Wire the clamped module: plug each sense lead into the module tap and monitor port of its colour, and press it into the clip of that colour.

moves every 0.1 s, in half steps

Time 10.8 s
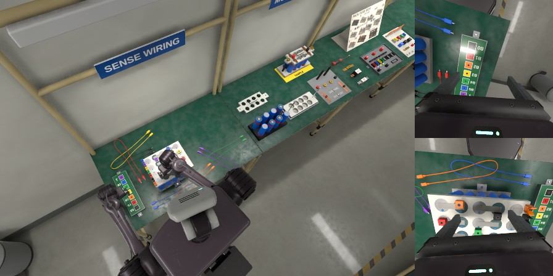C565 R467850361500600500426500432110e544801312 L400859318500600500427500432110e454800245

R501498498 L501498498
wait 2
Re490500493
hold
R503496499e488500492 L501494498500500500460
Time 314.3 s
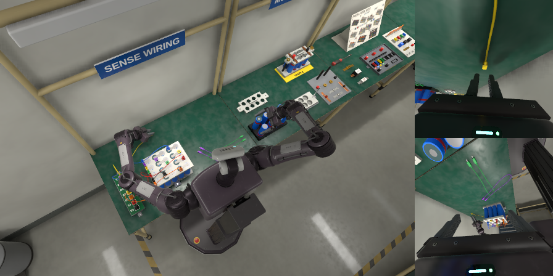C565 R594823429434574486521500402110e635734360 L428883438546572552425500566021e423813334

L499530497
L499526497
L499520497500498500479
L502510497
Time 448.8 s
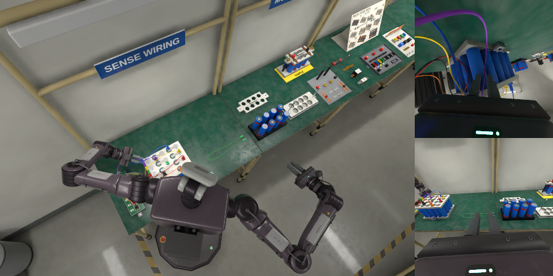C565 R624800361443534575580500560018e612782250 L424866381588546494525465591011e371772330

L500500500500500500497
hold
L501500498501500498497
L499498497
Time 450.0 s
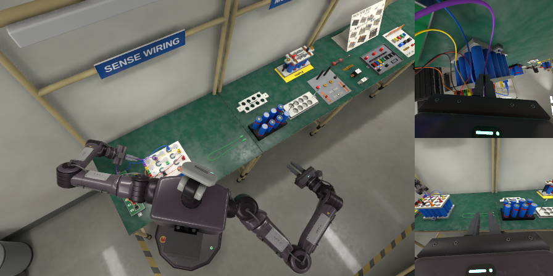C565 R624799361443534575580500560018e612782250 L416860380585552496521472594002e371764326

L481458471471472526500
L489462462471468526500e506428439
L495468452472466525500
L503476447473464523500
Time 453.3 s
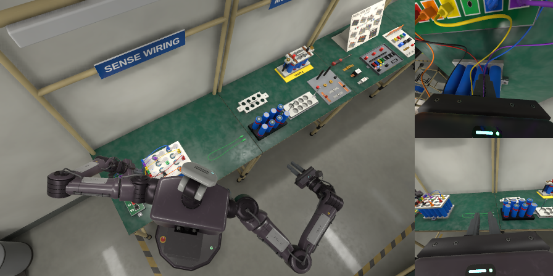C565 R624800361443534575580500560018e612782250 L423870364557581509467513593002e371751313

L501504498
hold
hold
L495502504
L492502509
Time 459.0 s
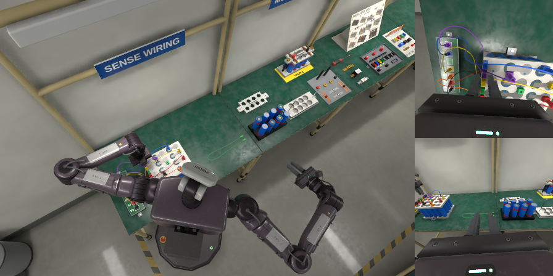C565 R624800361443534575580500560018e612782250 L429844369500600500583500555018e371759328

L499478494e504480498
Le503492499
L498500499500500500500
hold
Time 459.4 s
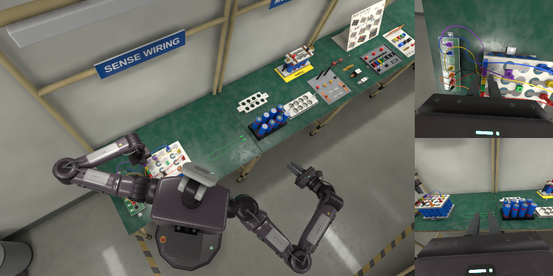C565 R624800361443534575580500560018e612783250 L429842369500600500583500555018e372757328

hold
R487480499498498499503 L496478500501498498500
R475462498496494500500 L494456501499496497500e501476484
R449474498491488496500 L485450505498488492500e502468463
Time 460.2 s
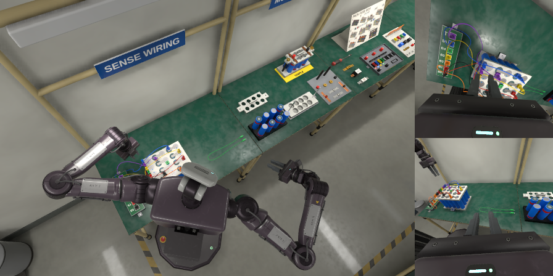C565 R594802361430550551563509577021e615780254 L419825375522598502557486581018e375738309

R369538501474468493500e537486550 L442446534495444463500
R369538501476470494500e540480559 L442446534491444463500
R369538501476468496500e545472577 L443446532484448461500
R371536500477468499500e546466594 L446448532482452462500
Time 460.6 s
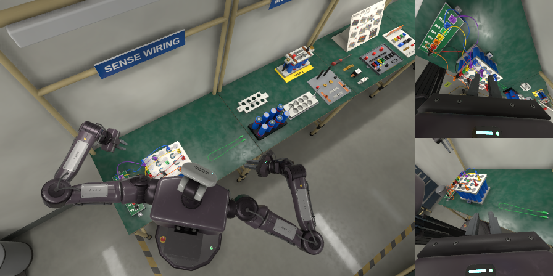C565 R566810362424560522544523587021e624775267 L407813383547588507515484597018e377737301

R371536500476468504500 L451452528480456465500
R371534500478468508500 L457458522482462469500
R372534498479468510500 L466466519487470475500
R371532500481468511500 L474474514490478482500
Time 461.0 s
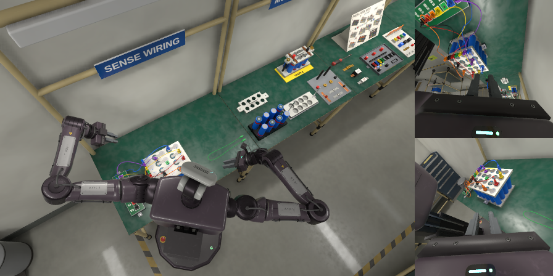C565 R537818362419558492520540589021e631766295 L398805388562577512486496599018e376739304

R373532501481470511500e486474669 L482480510492484487500
R372532506486474510500 L490488505495490492500
R374530511493476507500 L496494500
R373528516501480506500
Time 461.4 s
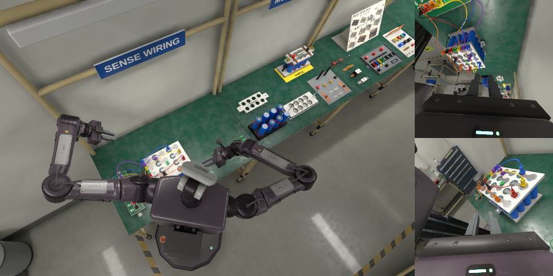C565 R509825364420551470499549587021e624764331 L396803390565575514480500598018e375740306

R374528521511486502500 L502498497500500500500
R374526526520490499500e411512612
R373526530529496495500e404506597
R373526537536500492500e394498586
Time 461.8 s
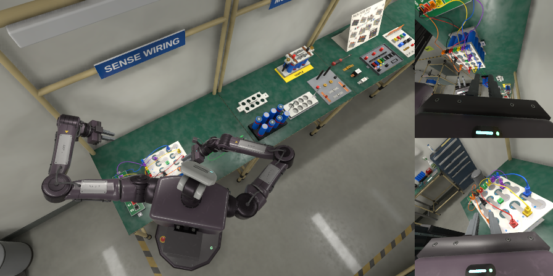C565 R484831368423557471493538592021e605767356 L396803390565575513480500598018e375740306

R375524543543502492500
R381522544546504492500
R390520541543504492500
R414524533532504495500
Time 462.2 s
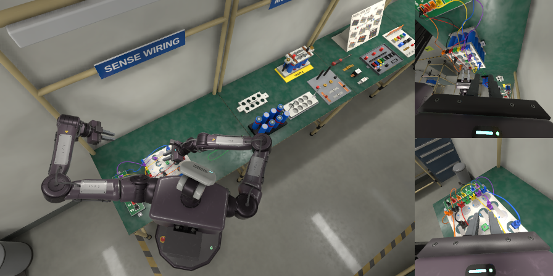C565 R458837376427568490495509599021e580766370 L395803390565575513480500598018e375740306

R451532521519504496500
R482530512510502499500 L505496496
R498514506
hold
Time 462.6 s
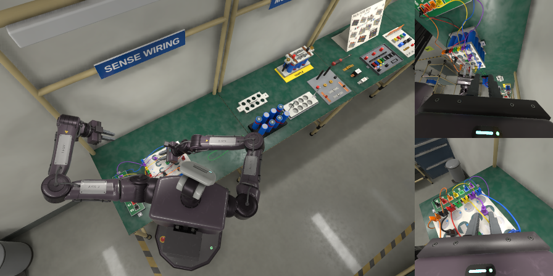C565 R451842379428569497497500600021e572768372 L396803389565575513480500598018e375740305

hold
hold
hold
hold
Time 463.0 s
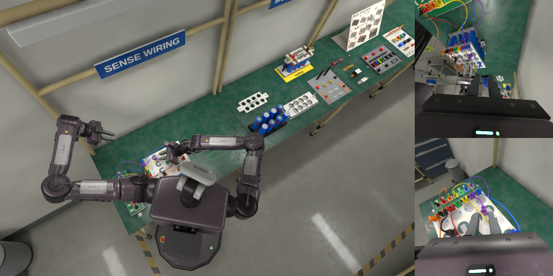C565 R451843379428569497497500600021e572768372 L395803389565575513480500598018e375740306

R504498498 L507498497
R506498499
hold
hold
hold
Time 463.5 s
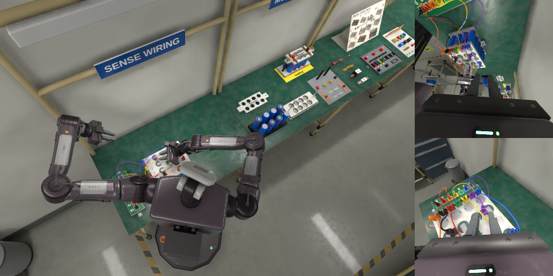C565 R452842379428569497497500600021e572768372 L396803389565575513480500598018e375740305

R492506497
R485514497
R482516495
R481516497
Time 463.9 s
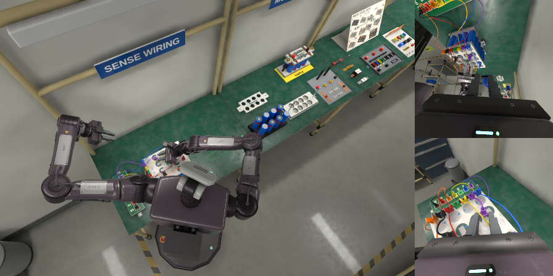C565 R449845379428570497497500600021e569770373 L396803390565575513480500598018e375740305

R482516498503500499500
R485512497
R492506497
hold
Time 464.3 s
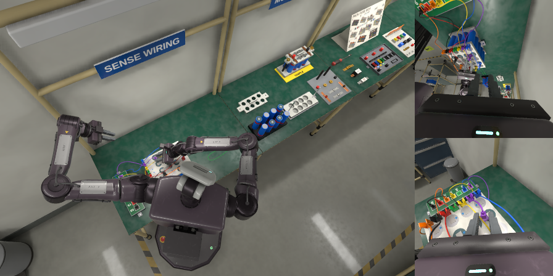C565 R445848379428570498497499600021e565772373 L396803389565575513480500598018e375740305

hold
R502498497500500500479
hold
hold
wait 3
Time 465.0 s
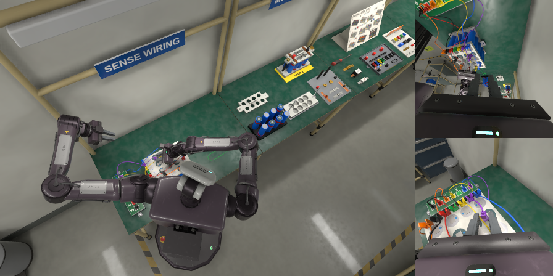C565 R445848379428570498497499600021e565772373 L396803389565575513480500598018e375740305

hold
hold
hold
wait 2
R503508499
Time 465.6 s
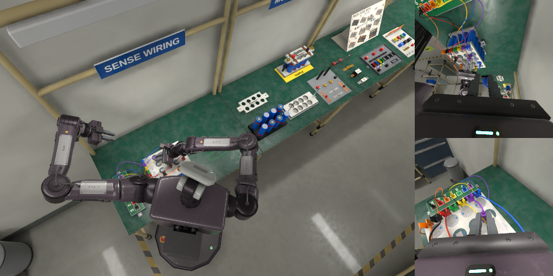C565 R445848379428570498496500600011e565772373 L396803389565575513480500598018e375740305

R503518499
R503526499
R501532498
hold
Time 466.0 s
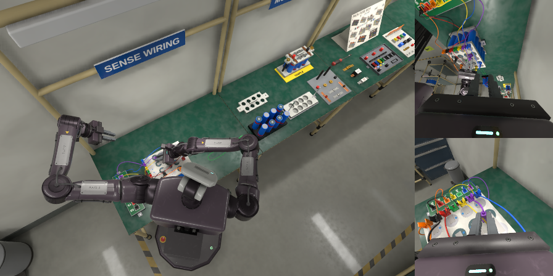C565 R445848379426567498496499600011e566774373 L397802389565575514480500598018e375740306

R501532498
hold
hold
R501522498
R502512497
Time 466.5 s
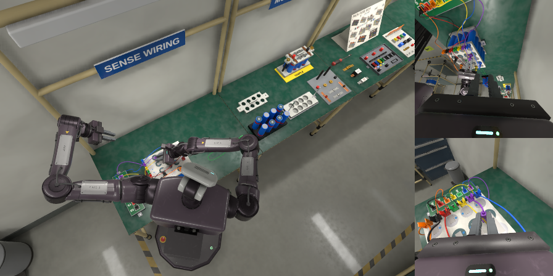C565 R445848379426567498496499600011e566774373 L396803389565575513480500598018e375740306

R502502497
R502496497
R502494497
hold
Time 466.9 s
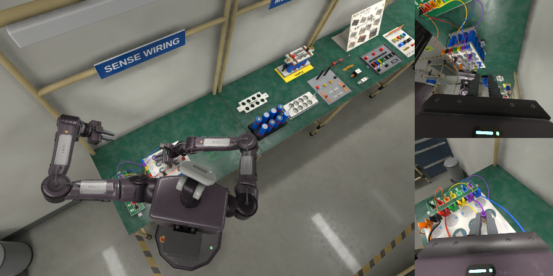C565 R445848379429570498496500600011e566772373 L396803390565575513480500598018e375740305

hold
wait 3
R504492498
R505490496
hold
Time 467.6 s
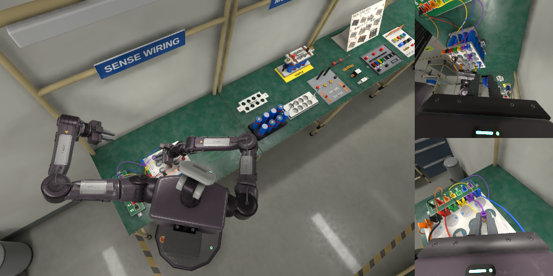C565 R445848379429570498497500600011e566772373 L396803390565575513480500598018e375740305

hold
hold
R505494496
R505496496501500503510
R505496496499500502507
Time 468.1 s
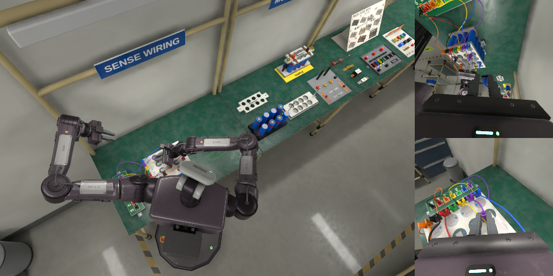C565 R445848379428570498497499600011e566772373 L396803390565575513480500598018e375740305

hold
hold
hold
hold
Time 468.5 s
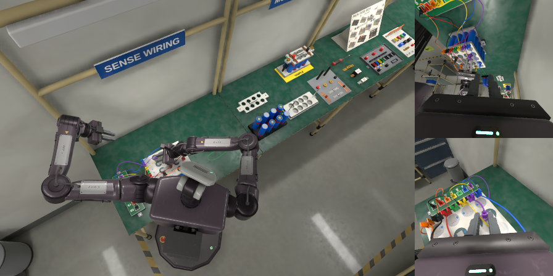C565 R446848379428570498497500600018e566772373 L396803389565575513480500598018e375740305

R504498500
R519478500500502500500
R539456502500506500503
R561446506501520498500
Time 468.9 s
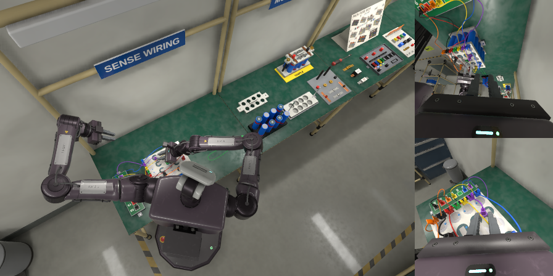C565 R451842380428570501501500600018e571769372 L396803390565574513480500598018e375740305

R572450513500538496500e560462484 Le498502506
R570468521499554494500e545472486
R563486524500564493500
R560496525501568491500
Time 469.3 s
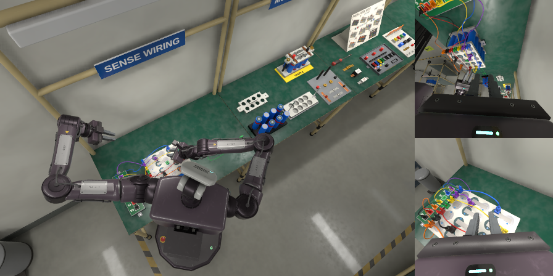C565 R466836384438573529542499591021e581764369 L396803389565575513480500598018e375740305

R560496525501568491500
R560496522500566493500
R554498516500560496500
R544504502505546503500
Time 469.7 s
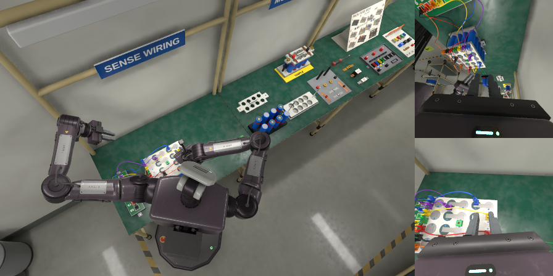C565 R478836389460575553578497563021e577762371 L396803389565575513480500598018e375740306

R533512490510532511500
R520526487508518510500e493522503
R511536490503508507500e499518502
R505526496
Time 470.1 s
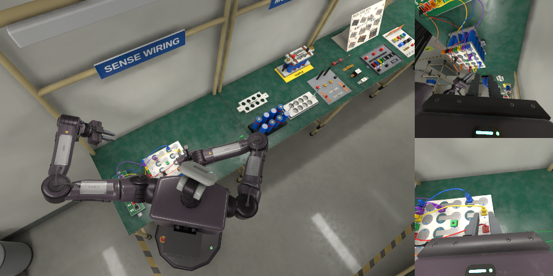C565 R482841387462570561585500553021e576766371 L396803389565575513480500598018e375740306

hold
hold
hold
R500498496502500501500
hold
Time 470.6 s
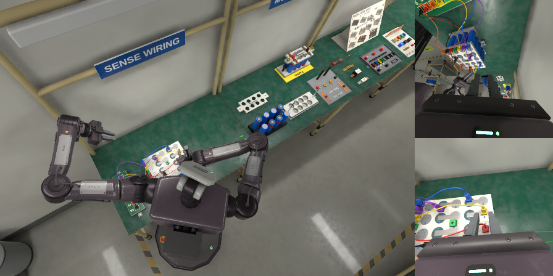C565 R482842387462570561585500553021e576766371 L396803389565575513480500598018e375740306

R499504502
R495510508
R491516513
R490518515
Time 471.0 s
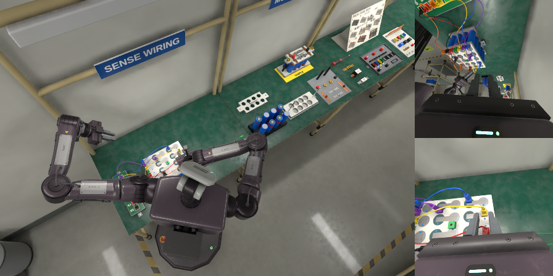C565 R480844389462569561585500553021e575767371 L396803389565575513480500598018e375740306

R490516515
R491516513502500501500
R495512508
R499504502
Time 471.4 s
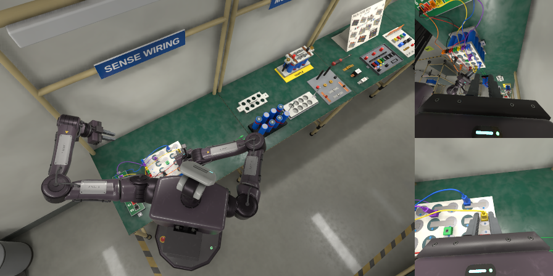C565 R478848392462569562585500553021e573768372 L396803390565575513480500598018e375740306

hold
hold
R501498498500500500479
hold
hold
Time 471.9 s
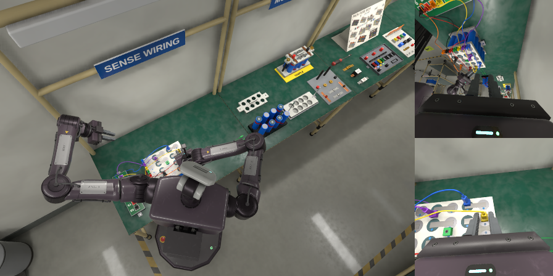C565 R478848393462569562585500553020e573768372 L396803389565575513480500598018e375740305

hold
hold
hold
R502504497
R502514497
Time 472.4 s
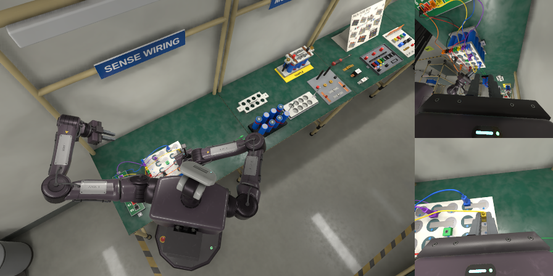C565 R478848393462568562585500553011e573768372 L396803389565575513480500598018e375740306

R502522497
R502530497
R502532497
hold
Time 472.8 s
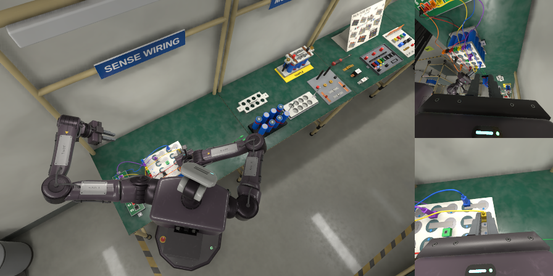C565 R478848393461566564585500552011e573768372 L396803389565575514480500598018e375740306

R500532496
hold
hold
hold
R502520494
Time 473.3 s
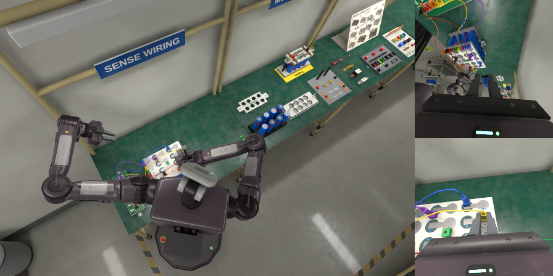C565 R478849393461566564585500552011e573769372 L396803389565575514480500598018e375740306

R502510494
R502502494
R502496494
R502494494
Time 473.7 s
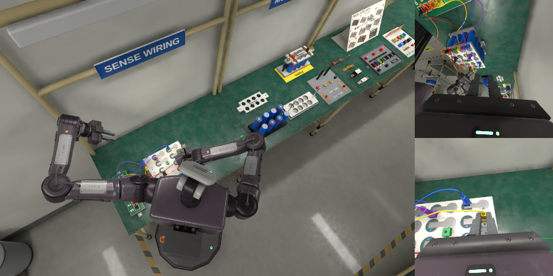C565 R478849393462569562585499553011e573769372 L396803390565575513480500598018e375740306

hold
hold
hold
R502498494 L517478499500500500503
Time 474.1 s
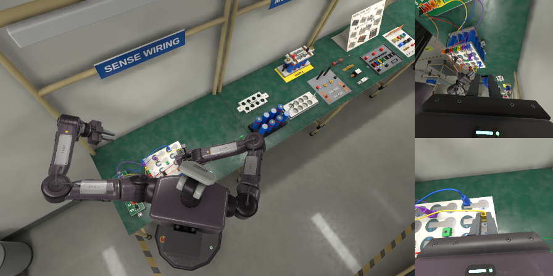C565 R478849393462569562585499553011e573769372 L396802390565575513480500598018e375740305

R502500494500500500510 L538462503e506486499
R502500494500500500507 L578486512e495512497
R504496493 L610522521501498498500e482548505
R515478481 L626540527
